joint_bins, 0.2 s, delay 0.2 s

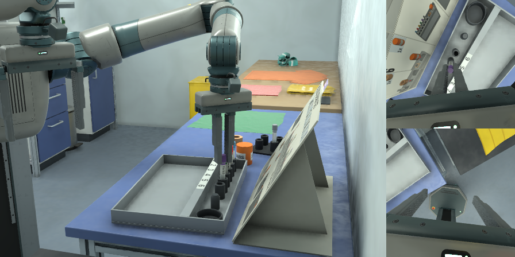R joints 104 13 -79 113 -72 98 -77, 442 25 229, 0 0 -100, 0 -100 0, 128. L joints -50 115 44 115 101 -76 28, 506 427 99, 0 0 -100, -24 -97 0, 15. Torso joints 610. Base. Camera 1331 -247 472, -79 56 -27, 58 81 -1

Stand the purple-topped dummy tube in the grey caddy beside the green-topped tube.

128 128 128 128 128 128 128 255 128 128 128 128 128 128 128 21 128 128 128 128
